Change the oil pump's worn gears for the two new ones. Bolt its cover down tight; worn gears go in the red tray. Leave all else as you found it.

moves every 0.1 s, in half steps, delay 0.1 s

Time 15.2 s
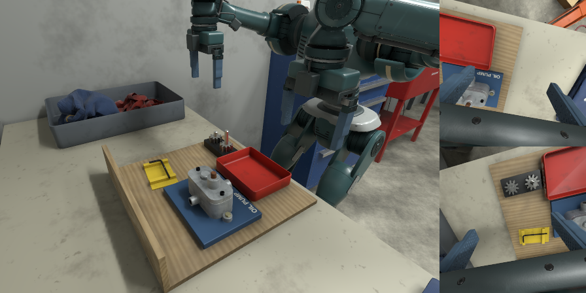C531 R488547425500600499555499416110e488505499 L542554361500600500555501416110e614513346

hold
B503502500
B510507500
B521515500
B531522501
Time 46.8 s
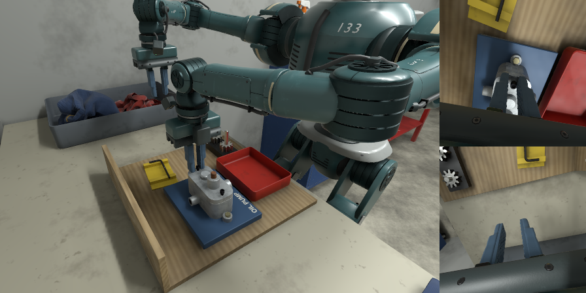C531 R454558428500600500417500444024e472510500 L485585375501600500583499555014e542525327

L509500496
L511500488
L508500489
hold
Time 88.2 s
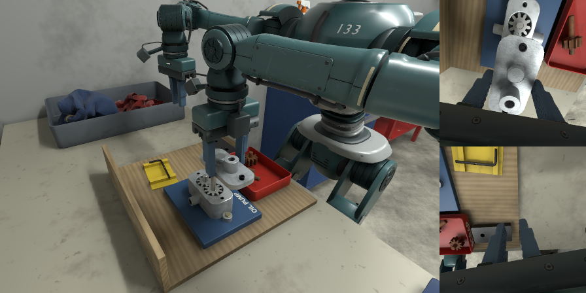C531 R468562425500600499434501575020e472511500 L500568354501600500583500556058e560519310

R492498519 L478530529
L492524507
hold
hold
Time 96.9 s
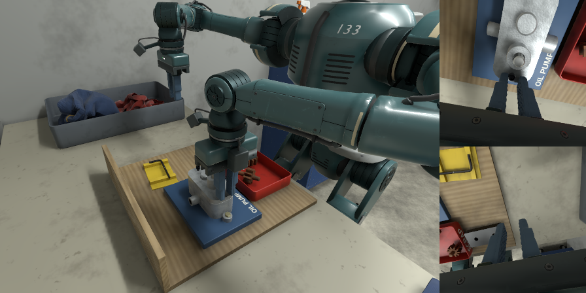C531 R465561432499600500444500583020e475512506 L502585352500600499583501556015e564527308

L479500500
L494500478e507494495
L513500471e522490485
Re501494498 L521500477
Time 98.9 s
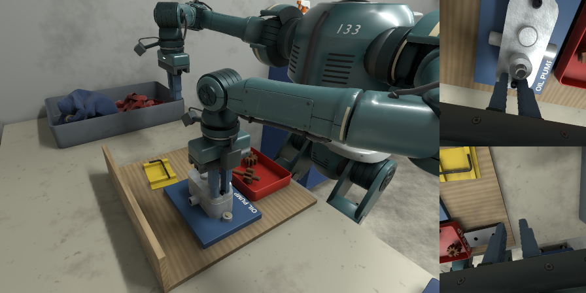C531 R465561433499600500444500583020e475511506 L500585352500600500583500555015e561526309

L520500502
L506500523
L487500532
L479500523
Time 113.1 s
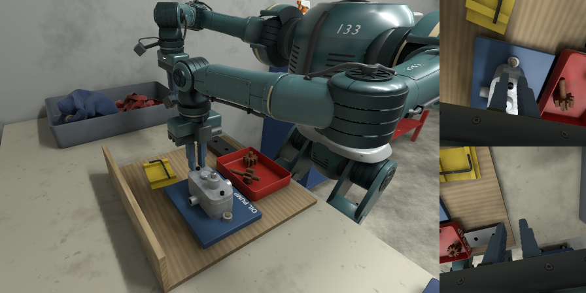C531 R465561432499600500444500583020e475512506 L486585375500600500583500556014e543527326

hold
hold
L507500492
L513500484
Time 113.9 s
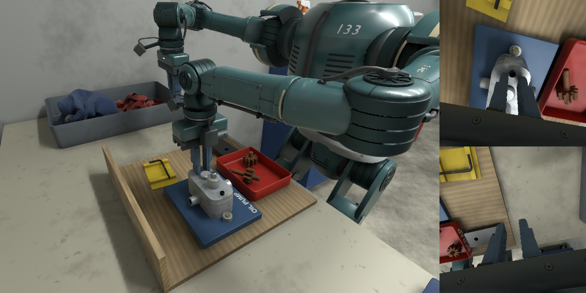C531 R465561432499600500444500583020e475512506 L489585371500600499583501556015e546527323

L477500526
L478500502
L496500478
L515500467
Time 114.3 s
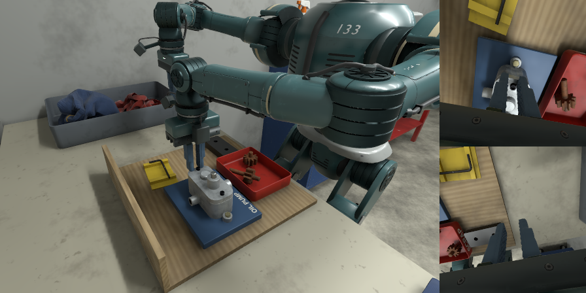C531 R465561432499600500444500583020e475512506 L485585375500600500583500555015e543527327

L522500476
L522500498
L505500525
L484500534
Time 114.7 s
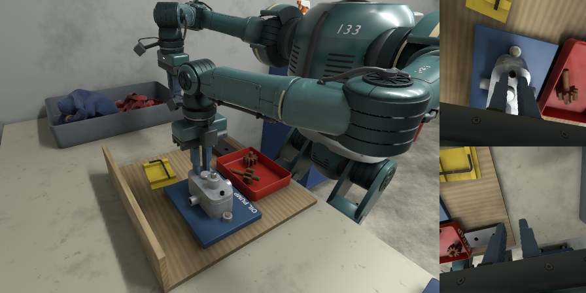C531 R465561432499600500444500583020e475512506 L488585372500600499583501556015e545527324

L478500524
L478500502
L496500478
L515500467
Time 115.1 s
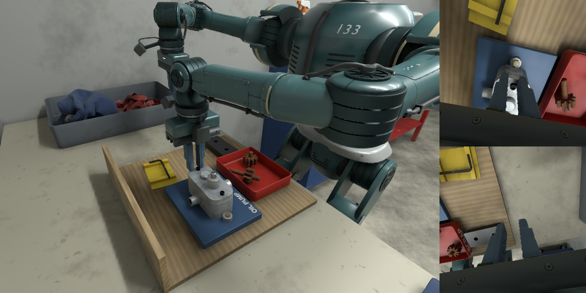C531 R465561432499600500444500583020e475512506 L485585375500600500583500555015e543527327

L522500476
L521500500
L506500523
L486500534
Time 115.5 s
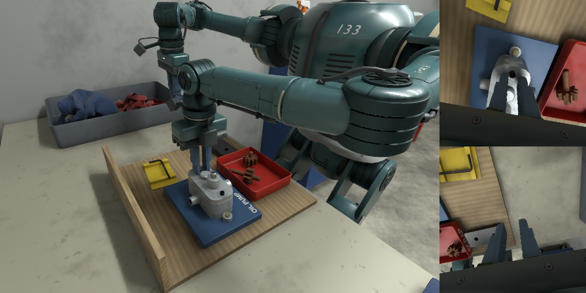C531 R465561432499600500444500583020e475512506 L488585372500600499583501556015e545527323

L478500524
L479500500
L496500478
L515500467
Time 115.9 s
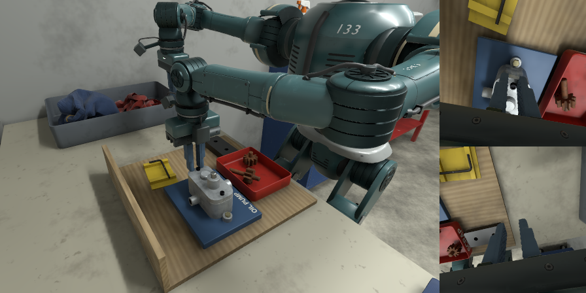C531 R465561432499600500444500583020e475512506 L485585375500600500583500555015e543527327

L522500476
L521500500
L505500525
L486500534
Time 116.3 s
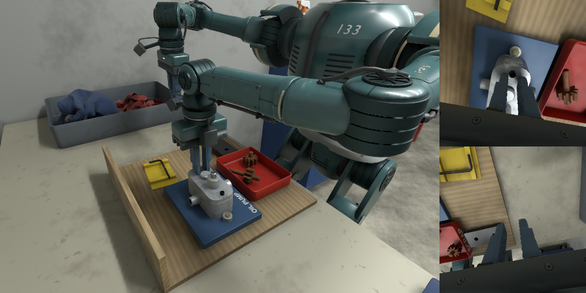C531 R465561432499600500444500583020e475512506 L488585372500600500583501556015e546527323

L478500524
L478500502
L496500478
L515500467
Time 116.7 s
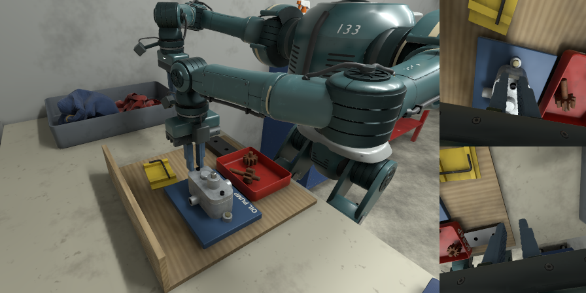C531 R465561432499600500444500583020e475512506 L485585375500600500583500555015e543527327

L523500474
L522500498
L505500525
L485500535
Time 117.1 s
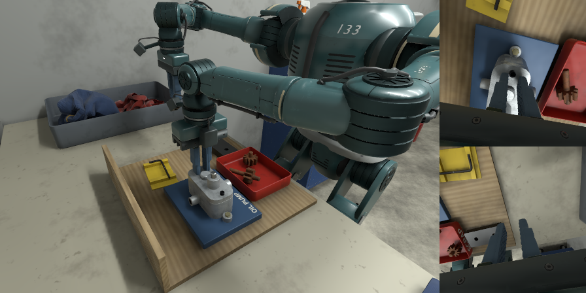C531 R465561432499600500444500583020e475512506 L488585371500600499583501556015e546527323

L477500526
L478500504
L496500478
L515500467
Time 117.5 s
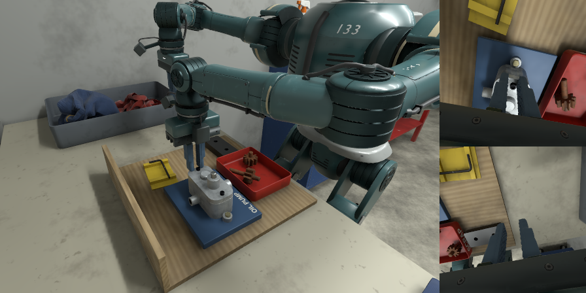C531 R465561433499600500444500583020e475512506 L485585375500600500583500555015e543527327

L521500477
L521500500
L506500523
L486500534
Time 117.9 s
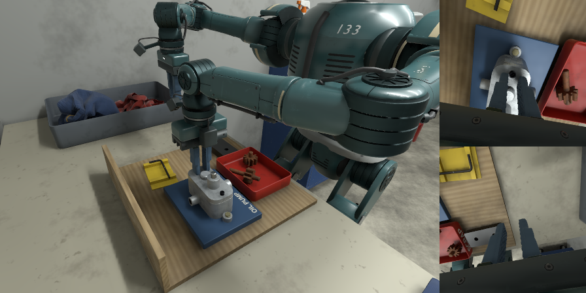C531 R465561432499600500444500583020e475512506 L488585372500600500583501556015e546527323

L482500529
L490500510
L499500493
L507500483
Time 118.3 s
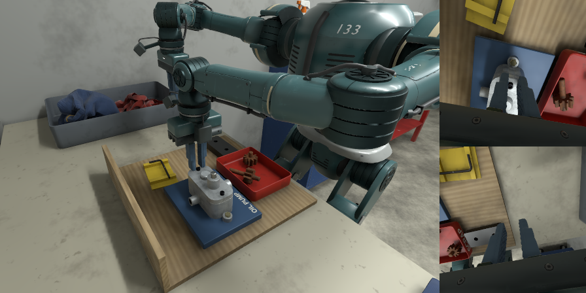C531 R465561432499600500444500583020e475512506 L486585375500600500583500556014e543527327

L507500488
hold
hold
L502464501510494490500
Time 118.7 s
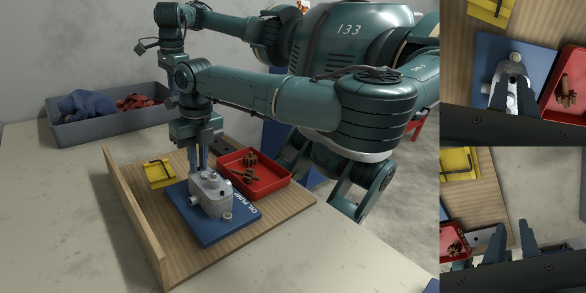C531 R465561432499600500444500583020e475512506 L486585373500600500583500556014e544527325

L505430496520488479500
L506438472525486475500
L507468445523486474497
L507488424523486474500
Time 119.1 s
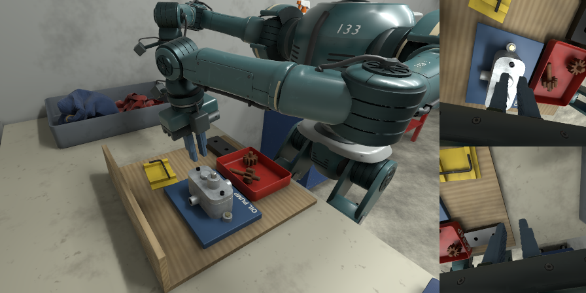C531 R465561432499600500444500583020e475512506 L487574369514598515577480561014e545525324

L506494417521486473500
L505496414521486470500
L505498419520488472500e491500513
L504500450513494484500e488490509
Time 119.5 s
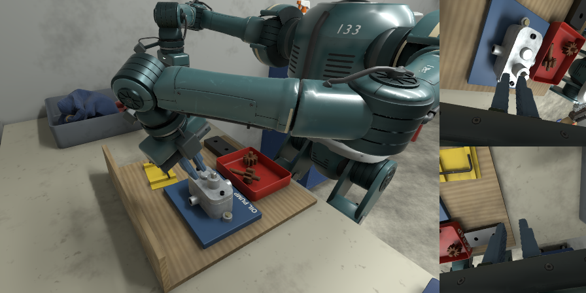C531 R465561432499600500444500583020e475512506 L488572351531589533563455563011e546526323

L502498483503498495500e495492504
hold
hold
hold
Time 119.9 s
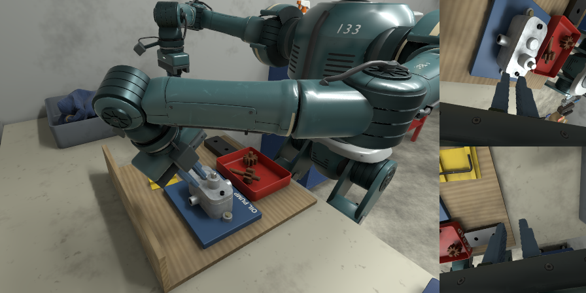C531 R465561432499600500444500583020e475511506 L489572347535586536560450562011e545525324

hold
B501499496
B502496484
B504492467
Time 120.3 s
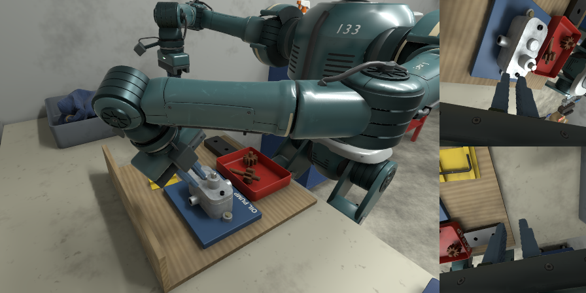C531 R465561433499600500445500584020e475511507 L488572348535587536560450562011e544525324

B506488452
B508485441
B508484435
B508484433
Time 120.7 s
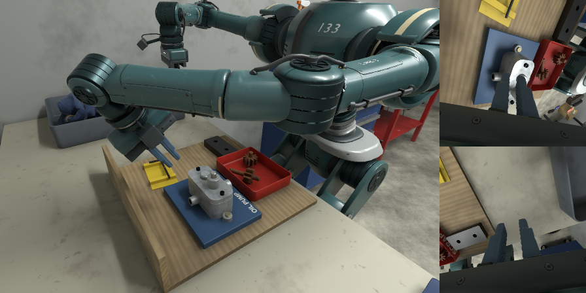C531 R462561454499600500458500591020e482511523 L472572366540586530569450552011e527525333

B508485437
L500500500 B507487447
B505491460
B503495477
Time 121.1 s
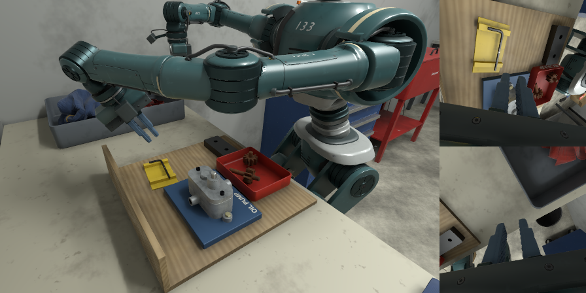C531 R462561479499600500475500597020e495511544 L456572391545586522577450539011e503525349

hold
hold
L502534496 B500500500
L502568496500498500500
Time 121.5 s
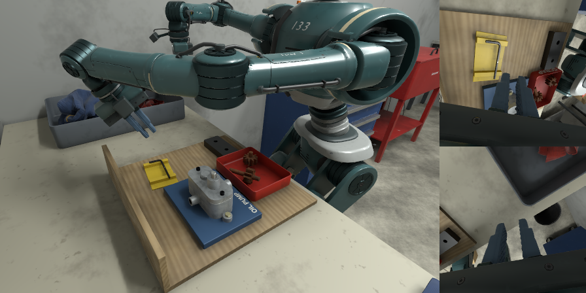C531 R463561482499600500477500597020e498511548 L455572394545587521578450537011e499525353

L500584496
L501576494502498501500
L502548496
L501516498
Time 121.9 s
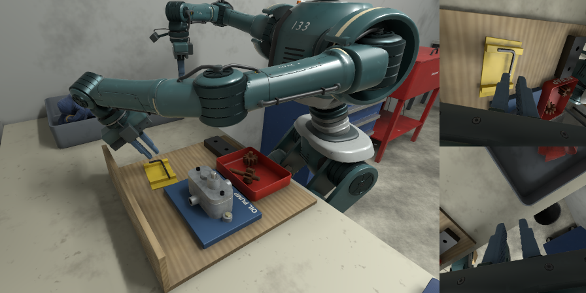C531 R463561483499600500478500597020e498511549 L455589393545586522578450538011e499533353

hold
hold
L508516507
L517534516
L521540516
